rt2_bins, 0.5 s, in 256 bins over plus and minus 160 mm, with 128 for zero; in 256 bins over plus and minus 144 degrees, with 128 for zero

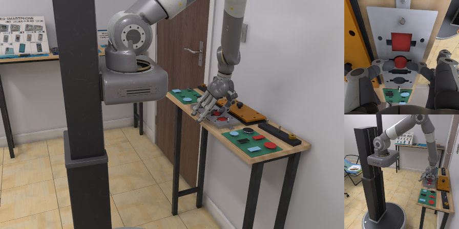R 487 211 874, -3 17 -98, -100 -10 1, 27, tips 0 -29 158, 30 103 173, 0 21 160, -30 95 176. Base. Camera -132 -935 1427, 31 86 -40, 95 -32 3

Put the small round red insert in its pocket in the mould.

0 129 125 127 128 128 128 234 128 128 128 128 128 128 128 128 128 128 128 128 128 128 128
